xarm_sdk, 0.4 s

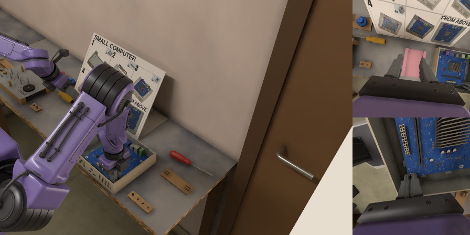R 416 -116 35, 0 -1 -100, 100 0 0, 6. L 494 218 184, 50 0 -87, 0 -100 0, 46. Base. Camera -56 -701 974, 60 45 -66, 65 -75 8
right.set_servo_cartesian([415.8, -115.9, 34.8, -179.8, 0.3, 89.8])
right.set_gripper_position(58)
left.set_servo_cartesian([494.1, 217.7, 183.9, 180.0, -29.9, 0.0])
left.set_gripper_position(412)
base.move(0.0, 0.0, 0.0)

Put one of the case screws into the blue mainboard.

right.set_servo_cartesian([415.2, -116.3, 27.1, -180.0, 0.2, 89.8])
right.set_gripper_position(2)
left.set_servo_cartesian([493.8, 217.5, 184.1, 180.0, -29.9, 0.0])
base.move(0.2, 0.0, 0.0)
